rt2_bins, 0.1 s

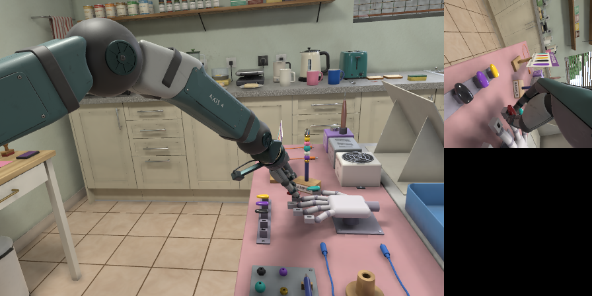R 684 -459 67, 0 -50 -86, 100 -4 2, 4, tips 15 33 124, 16 58 126, 7 45 63. Base. Camera -81 -402 452, 93 16 -32, 14 -99 -7

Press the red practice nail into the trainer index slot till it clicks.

0 128 128 128 128 128 128 255 128 128 128 128 128 128 128 128 128 128 128 128
